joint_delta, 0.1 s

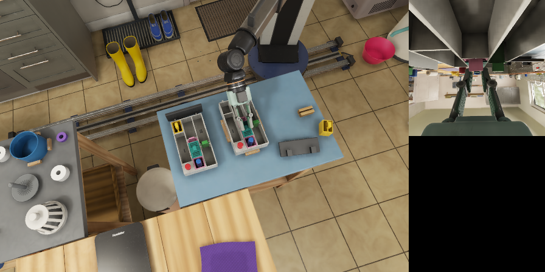R joints 30 84 114 145 49 -55 -69, 844 -289 70, 76 28 -59, -35 94 0, 19. Torso joints 651. Base. Camera 1183 -360 882, -34 -9 -94, -7 100 -7

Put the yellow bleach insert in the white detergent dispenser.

R490519488488477512544500 B500500500
